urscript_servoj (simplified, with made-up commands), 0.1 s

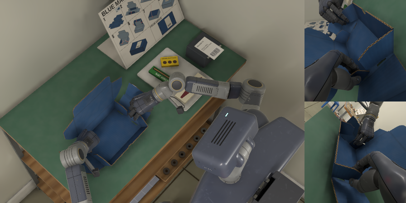R joints 62 63 -88 95 97 -47 -61, 514 -126 54, 34 21 -92, 21 93 30, 3, tips 15 36 125, 24 54 126, 6 54 126, -10 40 66, -22 39 60. L joints 40 59 -70 83 76 -64 -66, 571 104 40, 41 1 -91, -3 100 -1, 0, tips 15 -39 124, 23 -53 125, 7 -51 125, -10 -43 56, -22 -42 51. Torso joints 499. Base. Camera -93 506 1604, 33 -40 -85, -75 -66 2
right: servoj([1.0750, 1.1057, -1.5375, 1.6666, 1.7002, -0.8142, -1.0675])
right: rq_move(248)
right: set_thumb([0.015, 0.036, 0.125])
right: set_index([0.024, 0.054, 0.126])
right: set_middle([0.006, 0.054, 0.126])
right: set_ring([-0.010, 0.040, 0.066])
right: set_little([-0.022, 0.039, 0.060])
left: servoj([0.7051, 1.0261, -1.2278, 1.4471, 1.3247, -1.1147, -1.1502])
left: rq_move(255)
left: set_thumb([0.015, -0.039, 0.124])
left: set_index([0.023, -0.053, 0.125])
left: set_middle([0.007, -0.051, 0.125])
left: set_ring([-0.010, -0.043, 0.056])
left: set_little([-0.022, -0.042, 0.051])
set_torso([0.499])
set_base([0.000, 0.000, 0.0000])

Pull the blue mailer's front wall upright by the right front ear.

right: servoj([1.0013, 1.1100, -1.4964, 1.5511, 1.7888, -0.8946, -1.1038])
right: rq_move(255)
right: set_thumb([0.016, 0.042, 0.123])
right: set_index([0.023, 0.051, 0.125])
right: set_middle([0.006, 0.051, 0.124])
right: set_little([-0.021, 0.039, 0.060])
left: servoj([0.7022, 1.0231, -1.2307, 1.4370, 1.3267, -1.1159, -1.1557])
left: set_thumb([0.020, -0.055, 0.118])
left: set_index([0.021, -0.047, 0.122])
left: set_middle([0.006, -0.044, 0.121])
left: set_little([-0.021, -0.041, 0.052])
set_base([0.000, 0.000, 0.0003])
